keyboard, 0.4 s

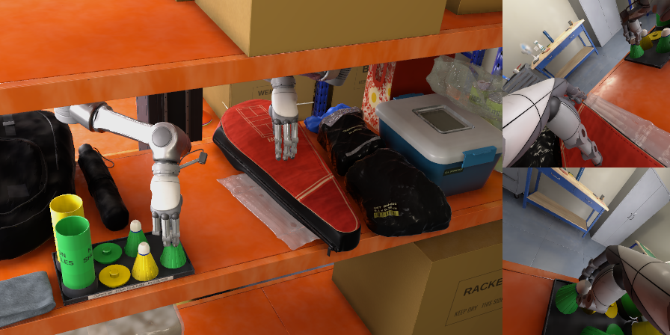R -138 972 1155, 0 100 -7, 3 -7 -100, 20, tips 15 28 134, 26 65 136, 7 63 136, -11 43 71. L 117 878 1453, 0 100 0, -15 0 99, 104, tips 9 10 133, 25 -112 135, 6 -113 135, -11 -113 131. Base. Camera 1064, 3 55 83, 100 -5 0

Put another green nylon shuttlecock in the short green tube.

R> a12 r79 s5 x16 thumb 0 4 -1 index 0 -2 -1 middle 0 -1 -1 ring 0 0 -5
